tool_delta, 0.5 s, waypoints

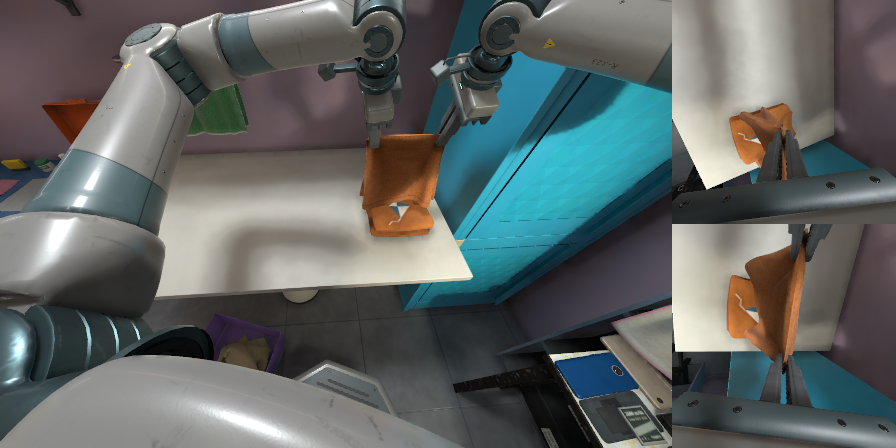R 265 294 526, 5 92 39, -7 -39 92, 8. L 92 295 512, 13 91 40, -7 -39 92, 7. Base. Head 18 50. Camera 569, 0 77 64, 100 0 0

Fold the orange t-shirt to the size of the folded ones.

R588477471513498512499 L587495472512495510498 B500500500
